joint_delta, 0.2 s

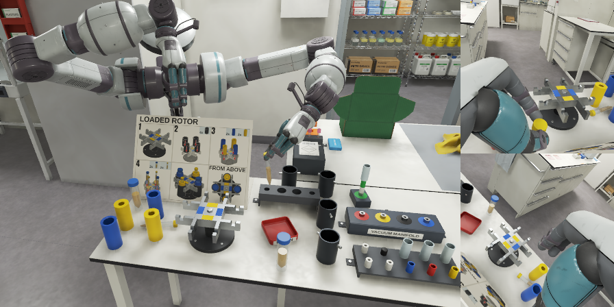R joints 155 31 -77 116 -93 101 -96, 600 23 373, 0 0 -100, 100 0 0, 119, tips 21 -14 152, 30 130 154, 6 130 155. L joints -8 111 43 104 145 -36 -3, 733 283 195, -12 -63 -76, -94 32 -12, 4, tips 22 -42 153, 24 -78 155, 9 -56 79. Torso joints 280. Base. Camera 1573 18 698, -86 14 -50, 18 98 -3

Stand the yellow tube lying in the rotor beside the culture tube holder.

L513484486518491525534496t502491498i501509498m500501500
